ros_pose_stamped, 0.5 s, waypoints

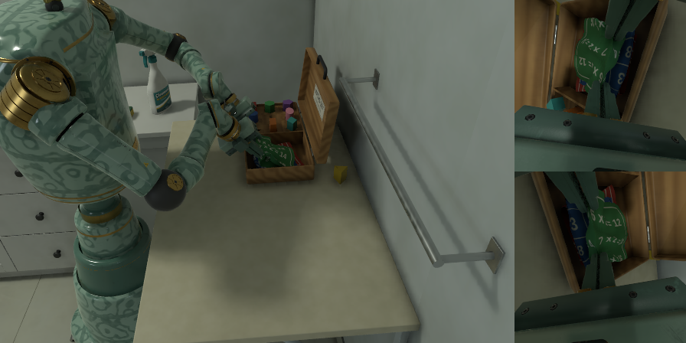R 492 35 77, 59 23 -78, 80 0 60, 2. L 493 120 77, 59 -23 -77, -79 0 -61, 4. Base. Camera 442 -1023 805, 3 80 -60, 100 -7 -4
right_pose: {position: {x: 0.4916, y: 0.0348, z: 0.0771}, orientation: {x: 0.640, y: 0.692, z: 0.302, w: 0.145}}
right_gripper: {position: 0.0020}
left_pose: {position: {x: 0.4935, y: 0.1199, z: 0.0772}, orientation: {x: -0.638, y: 0.692, z: -0.304, w: 0.146}}
left_gripper: {position: 0.0037}
base: {forward: 0.0000, left: 0.0000, turn_left: 0.000}

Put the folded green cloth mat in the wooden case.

right_pose: {position: {x: 0.4890, y: 0.0344, z: 0.0719}, orientation: {x: 0.638, y: 0.691, z: 0.306, w: 0.150}}
right_gripper: {position: 0.0000}
left_pose: {position: {x: 0.4905, y: 0.1199, z: 0.0712}, orientation: {x: -0.637, y: 0.692, z: -0.304, w: 0.150}}
left_gripper: {position: 0.0061}
base: {forward: 0.0000, left: -0.0001, turn_left: 0.000}
